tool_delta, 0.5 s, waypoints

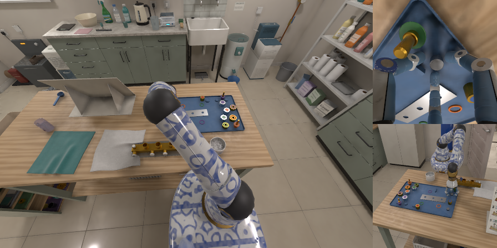R -85 688 508, 0 100 0, -34 0 94, 35, tips 0 -25 147, 23 13 146, -22 13 146. Base. Head -4 54. Camera 1588, 0 81 59, 100 0 0

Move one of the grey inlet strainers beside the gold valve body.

R500500500500500496483t500510500i493496500m507495500 B500500500
